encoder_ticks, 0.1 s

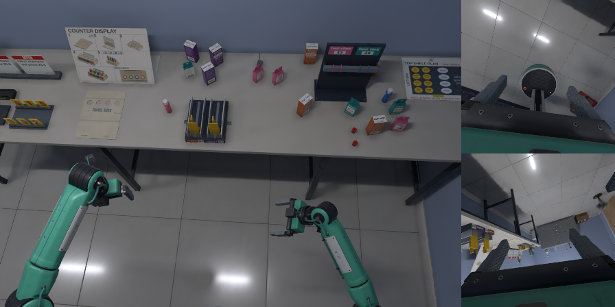R joints 49 83 -31 103 -51 79 -46, 515 -413 268, 22 72 -65, -93 36 9, 110. L joints 146 11 -131 59 -33 102 -146, 610 119 516, 0 0 -100, 0 -100 0, 110. Torso joints 602. Base. Camera 192 -278 1658, 41 -1 -91, -16 -99 -6
2611,2992,1692,3215,1469,2950,1521,110,3709,2174,563,2723,1675,3207,384,110,602,0,0,2048

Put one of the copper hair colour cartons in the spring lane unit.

2717,2910,1580,3198,1413,2954,1598,110,3709,2174,563,2723,1676,3207,384,110,603,0,0,2048
